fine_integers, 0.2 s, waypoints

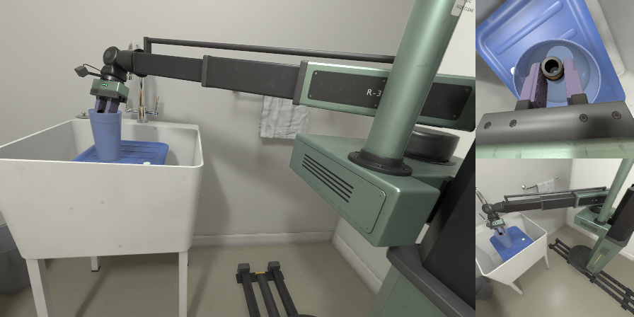R 467 738 408, -37 15 -92, 38 93 0, 25. Base. Camera -311 470 563, 91 -23 -34, -20 -97 13
46696,73844,40775,-5296,-26879,-1074,2492,0,0,0

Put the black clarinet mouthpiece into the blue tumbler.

46674,73839,40630,-5295,-26867,-1075,2071,-11,-1,0
